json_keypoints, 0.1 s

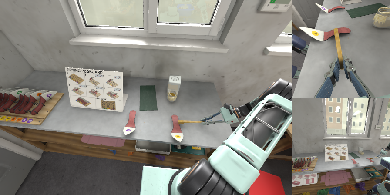R 447 -205 43, -1 75 -66, 99 9 8, 13. Base. Head 6 49. Camera -2 143 761, 66 7 -75, 10 -99 0
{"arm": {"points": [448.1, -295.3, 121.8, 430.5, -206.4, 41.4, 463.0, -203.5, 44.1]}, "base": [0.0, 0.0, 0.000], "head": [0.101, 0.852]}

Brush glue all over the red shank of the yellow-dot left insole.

{"arm": {"points": [447.0, -272.7, 125.5, 431.1, -184.3, 44.6, 459.9, -181.7, 47.0]}, "base": [0.0, 0.1, 0.000], "head": [0.098, 0.850]}
